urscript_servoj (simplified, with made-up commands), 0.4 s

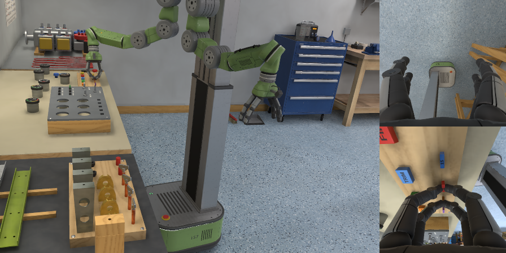R joints 43 -2 53 44 147 134 -83, 424 -425 52, 5 34 -94, -99 13 0, 0, tips 18 -6 145, 18 9 145, -18 4 144, -18 -4 144. L joints 100 -8 74 46 58 -145 137, 3 632 169, 0 0 -100, 100 -3 0, 126, tips 18 74 147, 18 -74 147, -18 -74 147, -18 74 147. Torso joints 819. Base. Camera 844 1714 647, -42 -83 -37, -91 41 9
right: servoj([0.7574, -0.0273, 0.9183, 0.7605, 2.5662, 2.3465, -1.4460])
right: rq_move(255)
right: set_thumb([0.018, -0.006, 0.145])
right: set_index([0.018, 0.009, 0.145])
right: set_middle([-0.018, 0.004, 0.144])
right: set_ring([-0.018, -0.004, 0.144])
left: servoj([1.7488, -0.1420, 1.2837, 0.8066, 1.0173, -2.5378, 2.3824])
left: rq_move(0)
left: set_thumb([0.018, 0.074, 0.147])
left: set_index([0.018, -0.074, 0.147])
left: set_middle([-0.018, -0.074, 0.147])
left: set_ring([-0.018, 0.074, 0.147])
set_torso([0.819])
set_base([0.000, 0.000, 0.0000])

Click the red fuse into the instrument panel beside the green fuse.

right: servoj([0.7589, -0.0366, 0.9522, 0.7574, 2.5412, 2.3844, -1.4674])
right: rq_move(254)
right: set_thumb([0.018, 0.027, 0.120])
right: set_index([0.018, -0.038, 0.104])
right: set_middle([-0.018, -0.040, 0.104])
right: set_ring([-0.018, 0.040, 0.104])
set_base([0.000, 0.000, 0.0002])
